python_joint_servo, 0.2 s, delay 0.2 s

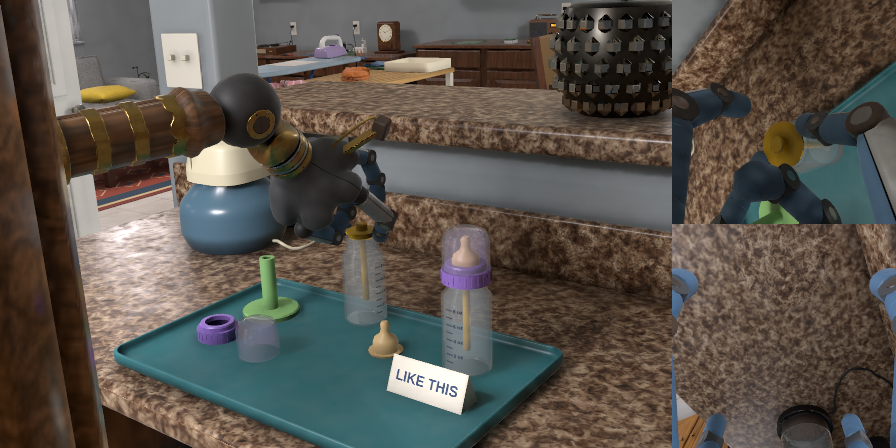R joints 82 50 -74 83 48 -98 85, 579 -670 264, 0 0 -100, -5 -100 0, 195, tips 0 -110 179, 109 0 179, 0 109 179, -109 0 179. L joints 43 11 -79 91 -7 -49 114, 708 -37 141, 69 -23 -69, -32 -95 -1, 39, tips 0 28 177, 54 0 179, 0 -31 179, 26 0 114. Torso joints 732. Camera -291 -366 468, 90 33 -29, 33 -94 -6
right.servo_j([1.429, 0.876, -1.284, 1.457, 0.842, -1.711, 1.486])
right.gripper.move(0.195)
right.move_thumb(0.000, -0.110, 0.179)
right.move_index(0.109, 0.000, 0.179)
right.move_middle(0.000, 0.109, 0.179)
right.move_ring(-0.109, 0.000, 0.179)
left.servo_j([0.743, 0.188, -1.381, 1.585, -0.125, -0.859, 1.998])
left.gripper.move(0.039)
left.move_thumb(0.000, 0.028, 0.177)
left.move_index(0.054, 0.000, 0.179)
left.move_middle(0.000, -0.031, 0.179)
left.move_ring(0.026, 0.000, 0.114)
torso.move(0.732)

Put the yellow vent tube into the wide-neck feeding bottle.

right.servo_j([1.428, 0.877, -1.284, 1.456, 0.842, -1.710, 1.486])
left.servo_j([0.739, 0.190, -1.380, 1.584, -0.124, -0.860, 2.000])
left.gripper.move(0.060)
left.move_thumb(0.000, 0.041, 0.176)
left.move_middle(0.000, -0.038, 0.178)
